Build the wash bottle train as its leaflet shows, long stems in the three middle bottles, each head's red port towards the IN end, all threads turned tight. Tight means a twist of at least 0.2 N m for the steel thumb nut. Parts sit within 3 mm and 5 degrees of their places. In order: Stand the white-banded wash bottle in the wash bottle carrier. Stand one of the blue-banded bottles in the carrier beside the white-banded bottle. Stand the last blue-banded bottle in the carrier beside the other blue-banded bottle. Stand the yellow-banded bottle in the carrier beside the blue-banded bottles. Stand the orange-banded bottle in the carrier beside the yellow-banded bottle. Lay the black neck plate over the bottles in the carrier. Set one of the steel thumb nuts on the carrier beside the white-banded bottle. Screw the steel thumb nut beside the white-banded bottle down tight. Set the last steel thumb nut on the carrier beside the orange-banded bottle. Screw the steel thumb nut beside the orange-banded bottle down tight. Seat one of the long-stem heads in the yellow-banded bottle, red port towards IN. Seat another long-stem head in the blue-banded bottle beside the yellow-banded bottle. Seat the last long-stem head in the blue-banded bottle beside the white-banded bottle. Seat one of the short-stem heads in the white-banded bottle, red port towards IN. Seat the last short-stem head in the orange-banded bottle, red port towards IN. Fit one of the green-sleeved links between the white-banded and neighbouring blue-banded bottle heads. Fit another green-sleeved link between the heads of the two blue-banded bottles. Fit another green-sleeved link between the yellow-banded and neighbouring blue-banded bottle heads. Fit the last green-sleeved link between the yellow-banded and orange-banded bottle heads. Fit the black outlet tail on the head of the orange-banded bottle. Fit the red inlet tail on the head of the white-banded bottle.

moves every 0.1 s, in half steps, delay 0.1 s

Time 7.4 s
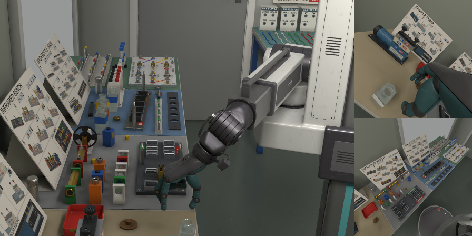C522 R506677548500600500400500496056t515512622i524583623m506583623r491531578l481532570e544627576

R524506456500524500500
R511518481
R502514496
hold
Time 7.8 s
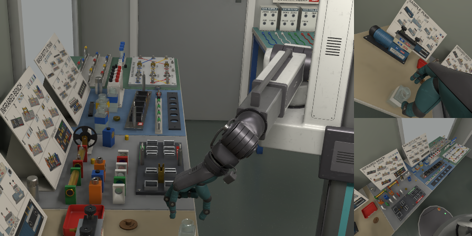C522 R511678539500600500401500513056t515512622i524583623m506583623r491531578l481532570e549627562

R499500503
hold
hold
R498512504500502500500
R498528504
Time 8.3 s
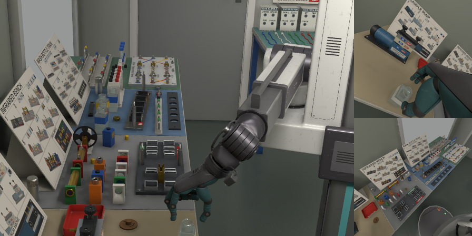C522 R511679538500600500401500513056t515512622i524583623m506583623r491531578l481532570e549628562

R499540503499502498500
R498544501
R498538501
R499526503
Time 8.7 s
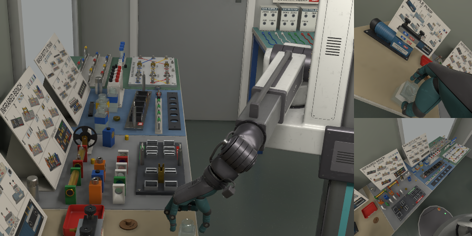C522 R511687538501600500401501514056t515512622i524583623m506583623r491531578l481532570e548634562

R499512503
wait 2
Rt500502500i500499500m500498500
Rt500505500i500495500m500495500
hold
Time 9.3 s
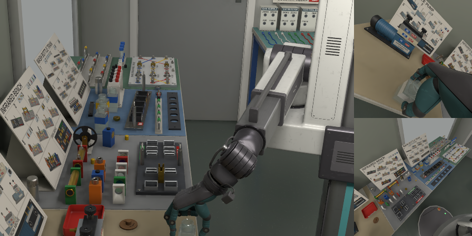C522 R511690538501600500401501514056t515512622i524583623m506583623r491531578l481532570e548638562

Ri500495500m500495500
Ri500495500m500495500
Ri500495500m500495500
Rt500501500i500495500m500495500
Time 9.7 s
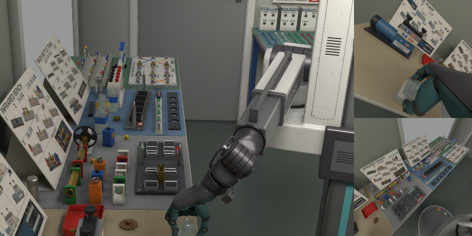C522 R511690538501600500401501514045t515517622i524577623m506577623r491531578l481532570e548637562

Rt500502500i500494500m500495500
Rt500503500i500494500m500495500
Rt499505500i500494500m500495500
Rt500504499i500497499m500498499
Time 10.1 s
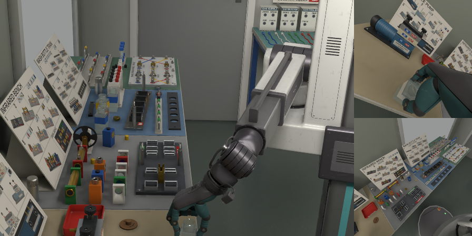C522 R511690538501600500401501514038t516518622i524571623m506571623r491531578l481532570e548637562

Rt501513497i499494499m500495498r500499497l501500498
Rt502522494i499490498m500491496r500499496l502499496
Rt502524493i498488497m500489496r500499496
Rt502524493i498486497m500487496r500499496l502500496
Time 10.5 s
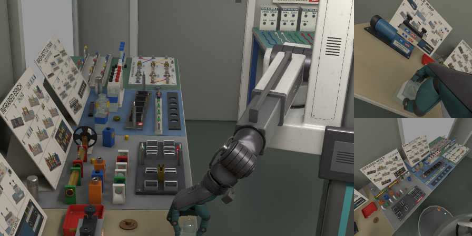C522 R511690538501600500401501514035t515520622i524570623m506570623r491531576l482532569e548638562

Rr500499496l502499496
Rr500499496
Rr500499496l501499496
hold
R499494503r500499496l501500497
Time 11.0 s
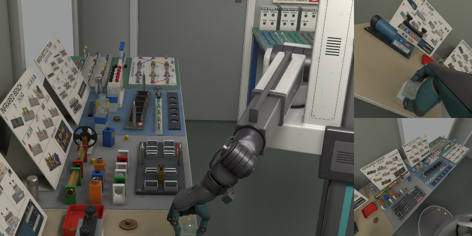C522 R511690538501600500401501514035t515520622i523569623m506570623r492529571l483530562e548638562

R499480503r500499496l500500497
R498458501
R497428502r500500496
R497402502l500501499
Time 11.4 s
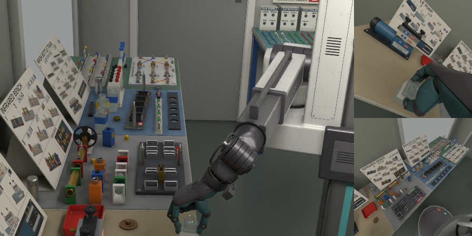C522 R511686538501600500401501514035t515520622i523569623m506570623r492528567l483530558e548634562

R498388501
R498386501500498500500
R498386504r500501497l501500500
R495388510
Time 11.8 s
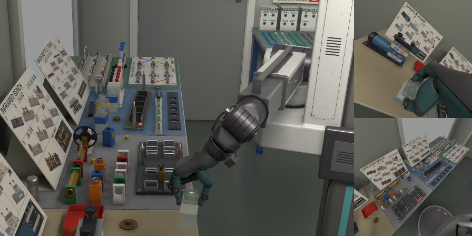C522 R511664538501600500401501514035t515520622i523569623m506570623r492528565l483531557e548616562

R484394527
R473406546
R462430570500498500500
R452454588
